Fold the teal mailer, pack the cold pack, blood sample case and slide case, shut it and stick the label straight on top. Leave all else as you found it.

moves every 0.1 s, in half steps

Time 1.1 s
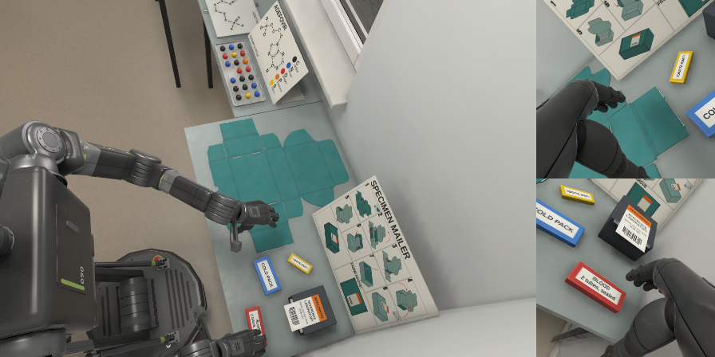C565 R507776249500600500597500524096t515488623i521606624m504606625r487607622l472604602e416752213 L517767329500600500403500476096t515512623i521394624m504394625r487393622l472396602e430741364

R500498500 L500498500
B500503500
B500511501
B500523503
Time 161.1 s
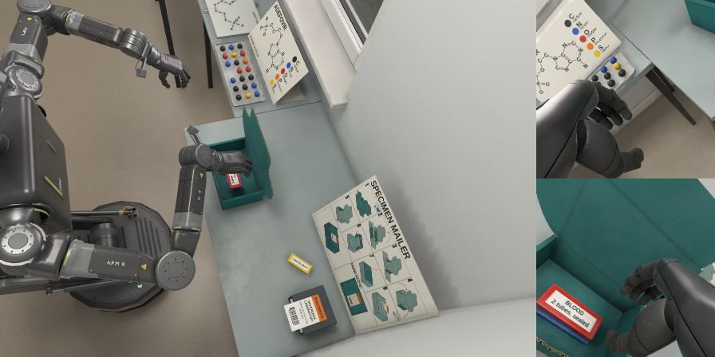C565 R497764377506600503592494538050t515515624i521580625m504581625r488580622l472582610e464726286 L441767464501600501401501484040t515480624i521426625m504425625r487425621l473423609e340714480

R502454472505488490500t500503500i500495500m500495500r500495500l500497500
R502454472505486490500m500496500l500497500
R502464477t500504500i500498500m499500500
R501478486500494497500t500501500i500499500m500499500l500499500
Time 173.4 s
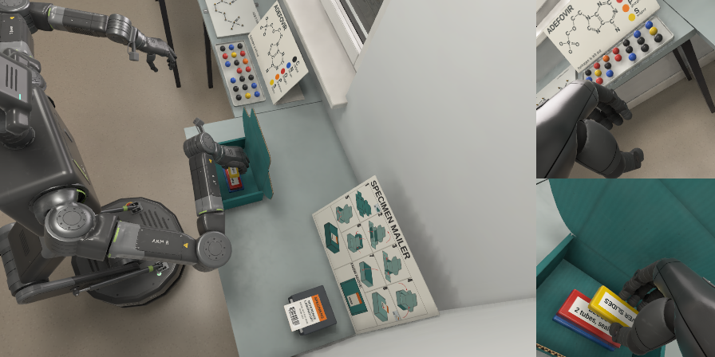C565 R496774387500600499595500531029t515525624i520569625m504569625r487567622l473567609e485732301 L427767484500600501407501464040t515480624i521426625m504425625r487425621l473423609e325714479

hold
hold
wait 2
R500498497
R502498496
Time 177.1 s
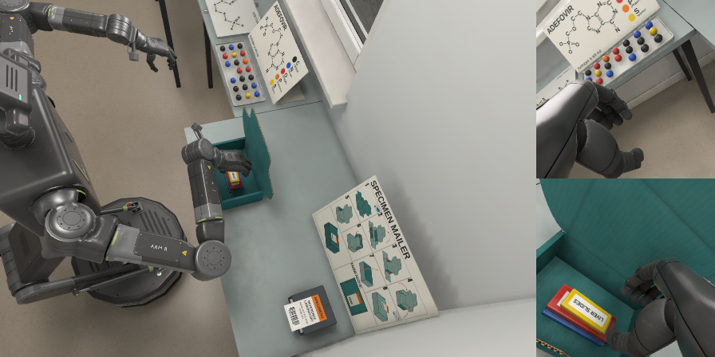C565 R497769380503600501594497534046t515517624i521578625m504578625r487578621l473580609e485729293 L427767484501600501407501464040t515480624i521426625m504425625r487425621l473423609e325714479

R505426454505482488500t500500501i501500500m501500500r500497500l500497500
R506426455505480485500t500506500i500496500m500498500
R504442465504484489500t500499500i500499500m500498500l500499500
R503466479503490495500t500505499i500497500m500499500
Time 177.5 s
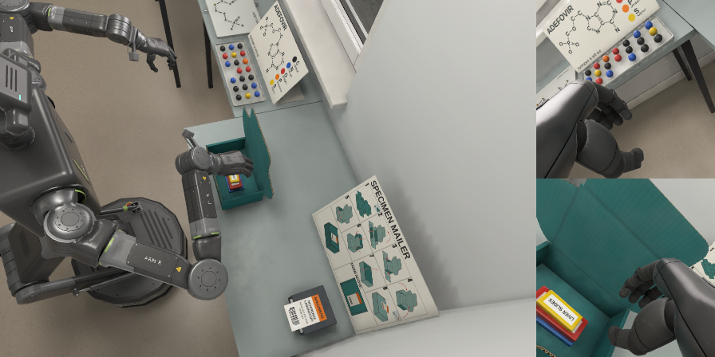C565 R498755372512599506588487545038t515521624i521574625m504576625r487575621l473577609e484722281 L427767483501600501407501464040t515480624i521426625m504425625r487425621l473423609e325714479

Rt500498500i501500500m500499500
R502498499500500500500i501500500
Ri500501500
hold
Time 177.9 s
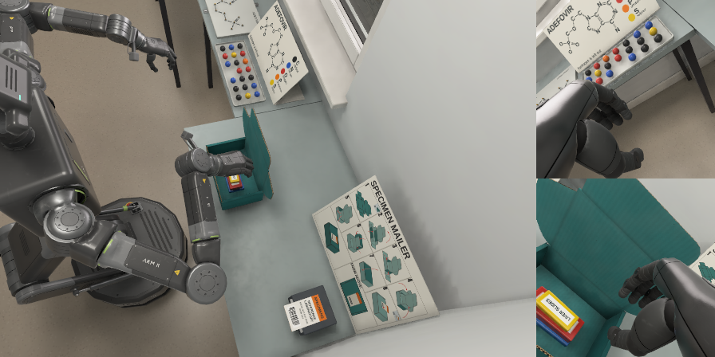C565 R499754372512599506588486546039t515520624i522574625m504575625r487575621l473577609e484722279 L427767483500600501407501464040t515480624i521426625m504425625r487425621l473423609e325714479

B500500499
B496499489
B489499472
B481498455
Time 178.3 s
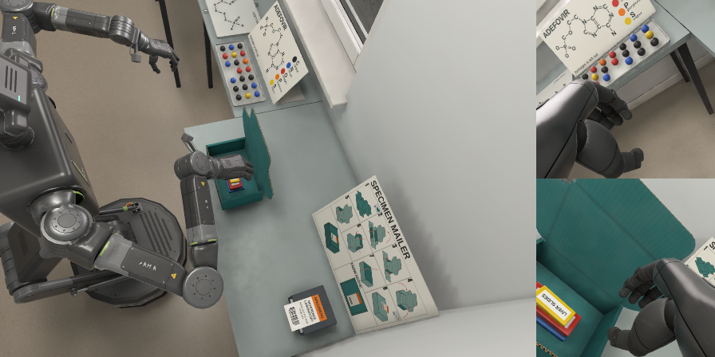C565 R498754367512599505589487543040t515520624i521575625m504575625r487575621l473577609e480722275 L431767481500600501406500467040t515480624i521426625m504425625r487425621l473423609e328714479

B478498446
B478497446
B482498457
B489499475
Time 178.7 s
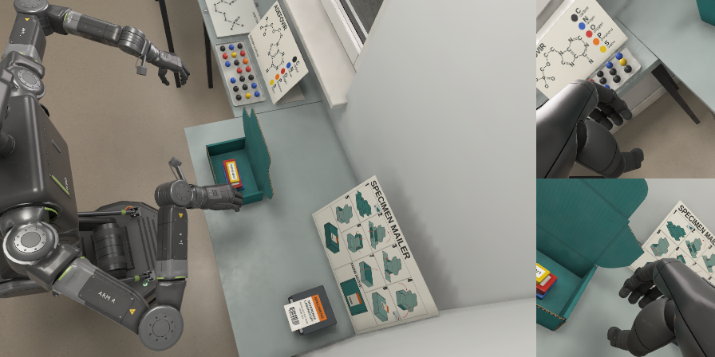C565 R491753343514599504595486529040t515520624i521575625m504575625r487575621l473577609e460722255 L441766465501600501402501481040t515480624i521426625m504425625r487425621l473423609e340714480

hold
hold
R504502502
hold
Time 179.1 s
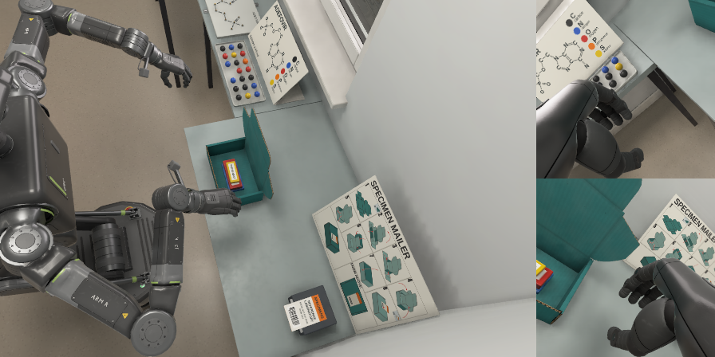C565 R491754341513599504595486528040t515520624i521575625m504575625r487575621l473577609e458722253 L442767465501600501401501483040t515480624i521426625m504425625r487425621l473423609e342714480

hold
hold
hold
hold
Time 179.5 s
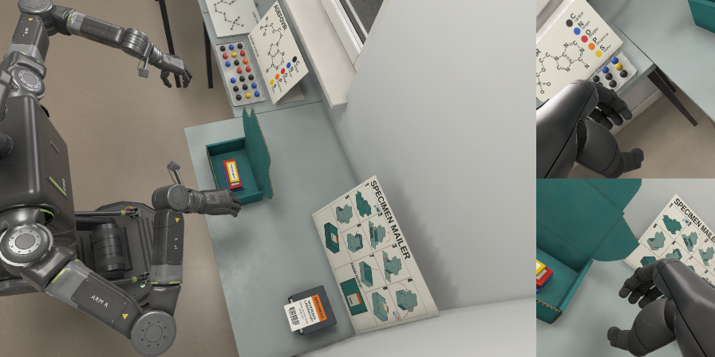C565 R490754341513599504595486528040t515520624i521575625m504575625r487575621l473577609e458722253 L442767465501600501401501483040t515480624i521426625m504425625r487425621l473423609e342714480

hold
Re497514503
Re492540509
Re488564516
Re484574522
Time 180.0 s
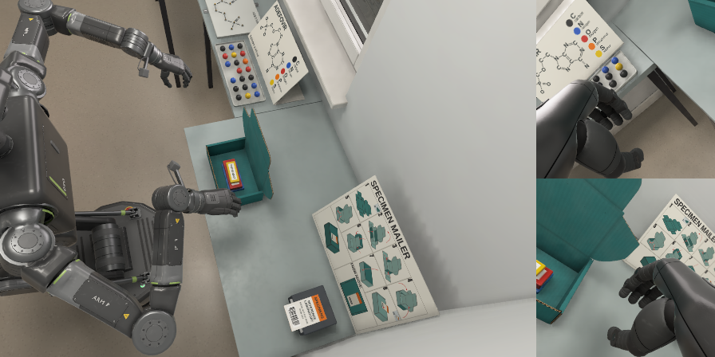C565 R490754341513599504595486528040t515520624i521575625m504575625r487575621l473577609e456728255 L442767465501600501401501483040t515480624i521426625m504425625r487425621l473423609e342714480

Re481576527
Re478576533
Re476574537
Re474574544
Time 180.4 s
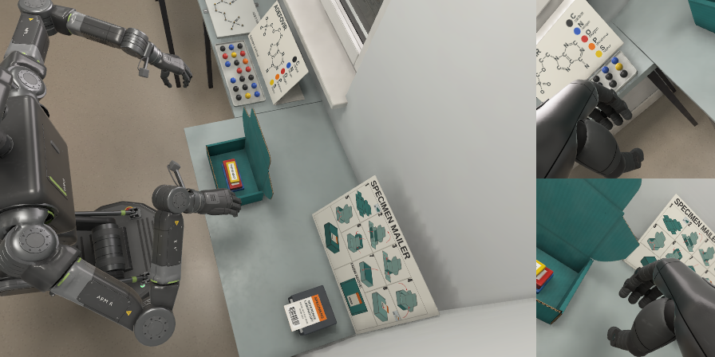C565 R490754341513599504595486528040t515520624i521575625m504575625r487575621l473577609e452743261 L442767465501600501401501483040t515480624i521426625m504425625r487425621l473423609e342714480

Re471574549
Re469572556
Re472558551
hold
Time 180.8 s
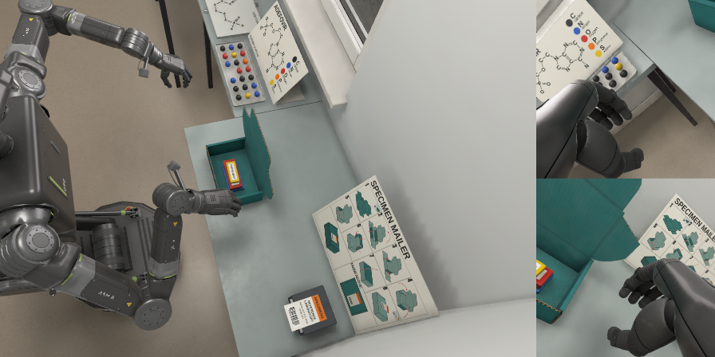C565 R490754341513599504595486528040t515520624i521575625m504575625r487575621l473577609e447757270 L442767465501600501401501483040t515480624i521426625m504425625r487425621l473423609e342714480

hold
hold
R512464526500496497500 L521500469500516500500
R522428555502490496500 L544504441500532500500
